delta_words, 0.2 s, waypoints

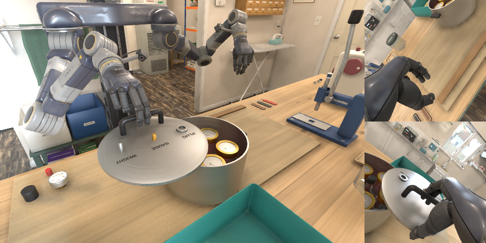R -106 238 419, 22 92 -33, 52 -40 -75, 64, tips 15 -8 124, 24 74 125, 6 69 125, -10 43 56, -22 42 51. L 258 244 897, 0 100 1, -16 -1 99, 31, tips 15 -24 124, 24 -70 126, 6 -70 126, -10 -40 66, -21 -39 60. Base. Camera 450, 0 50 86, 100 0 0

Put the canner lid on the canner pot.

R right 39 up 3 away 28 tipnear 1 tipright 1 close 15t502526503i499489498m500495498r500500500l500500500 L away 1 tipaway 0 open 1t500499500r500500499l499500499 B500500500
